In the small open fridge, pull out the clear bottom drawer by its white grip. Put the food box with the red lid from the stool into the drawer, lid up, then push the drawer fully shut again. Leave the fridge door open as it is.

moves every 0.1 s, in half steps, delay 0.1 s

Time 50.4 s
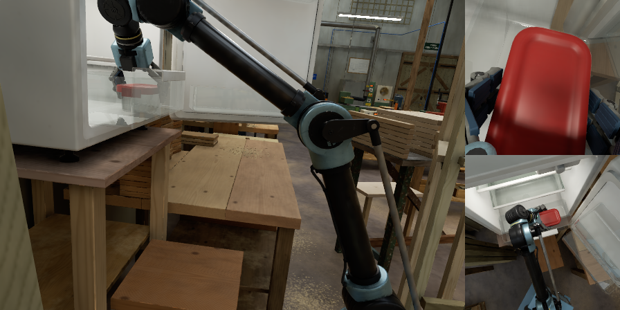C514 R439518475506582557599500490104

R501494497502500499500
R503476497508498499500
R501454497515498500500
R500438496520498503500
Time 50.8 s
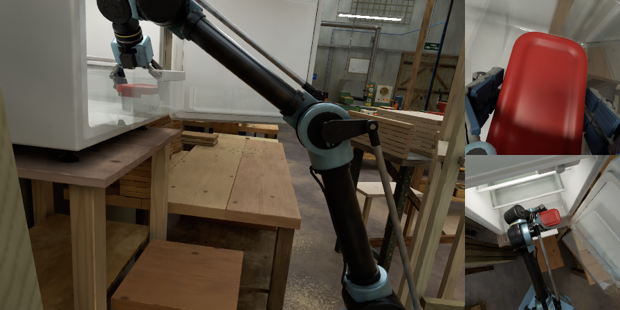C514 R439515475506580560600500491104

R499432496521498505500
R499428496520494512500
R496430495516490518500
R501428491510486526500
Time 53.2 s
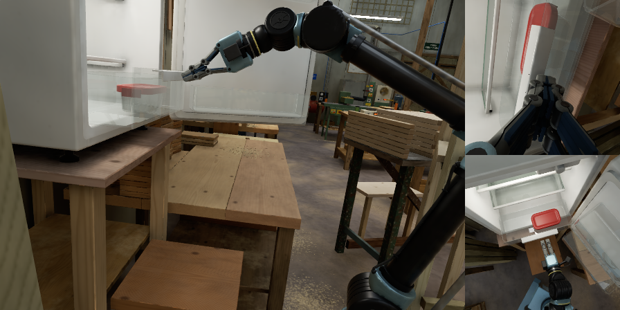C514 R472502460414550509549587495000

R443498503
R426498503
R412498505
R402498507
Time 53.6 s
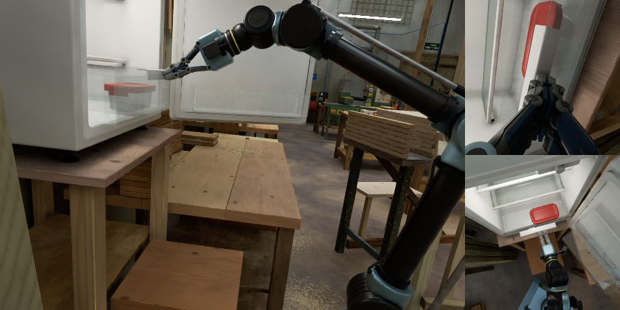C514 R458502461414550508550586495000

R400498507
R397498506
R400498507
R410498505
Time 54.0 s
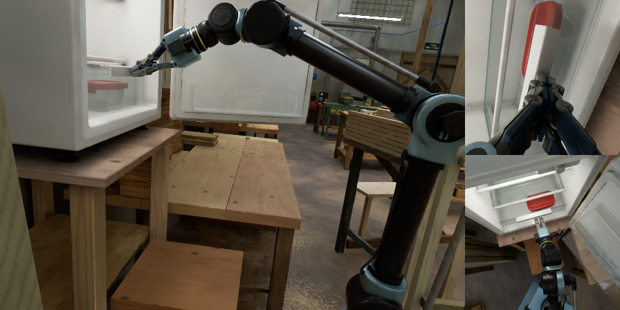C514 R437502463414551508550586495000

R426498503
R445498502
R463498499
R482498498
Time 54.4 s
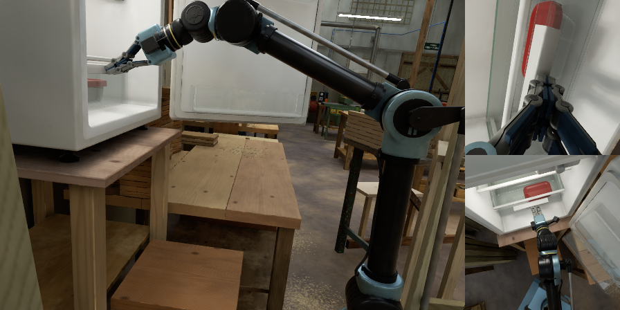C514 R422502465414550508550586495000

hold
hold
R513496495
R534494493501500502540
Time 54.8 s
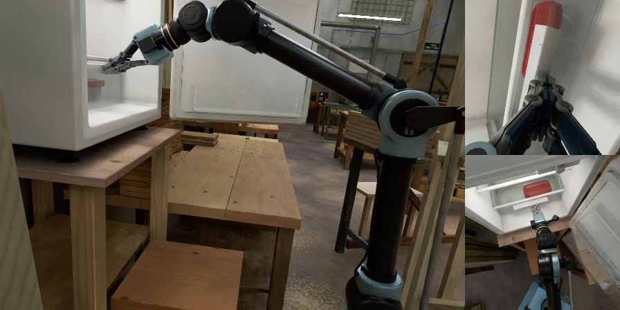C514 R422502465414550508550586495000

R563490490501500502540
R579490488500500500540
R590488488500500500540
R592488488500500500540
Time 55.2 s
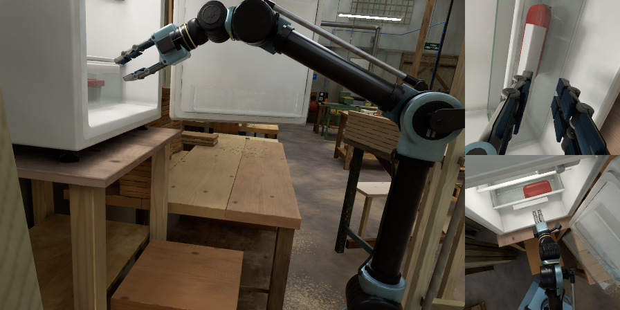C514 R435501463414550508550587495049

R587488487500500500540
R575490490499500498540
R555494491501500497535
R536494492
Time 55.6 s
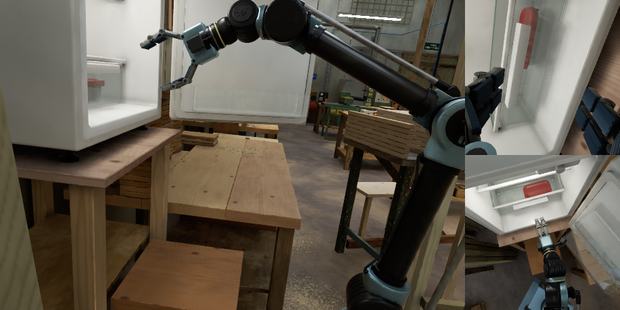C514 R452499462414550508550587495105

R517496495500500500500
hold
hold
hold
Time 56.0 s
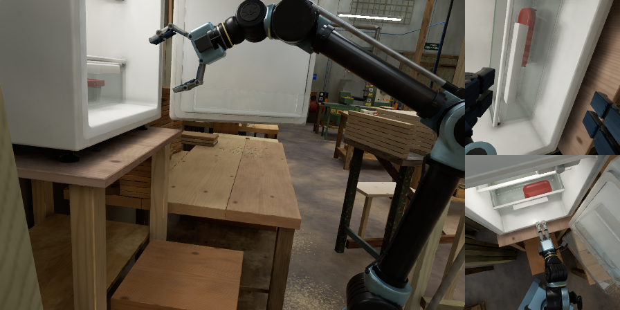C514 R456498461414550508550587495120

hold
hold
hold
hold
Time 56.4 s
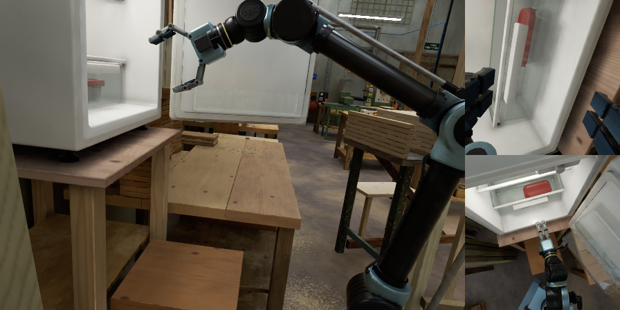C514 R456498461414550508550587495120

hold
hold
hold
hold
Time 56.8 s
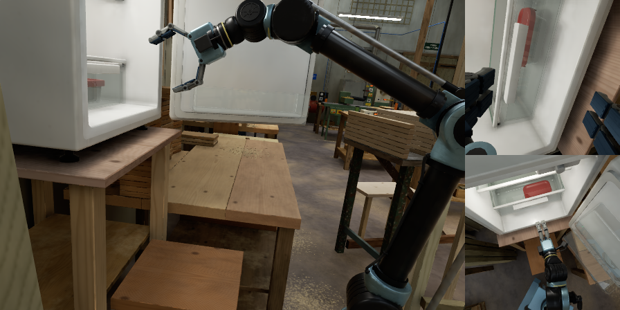C514 R455498461414550508550587495120

hold
hold
hold
hold
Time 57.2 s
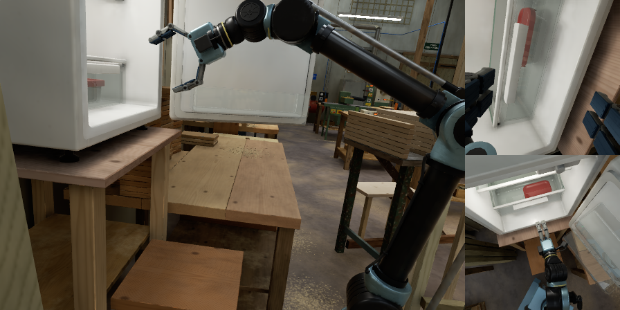C514 R455498461414550508550587495120

done
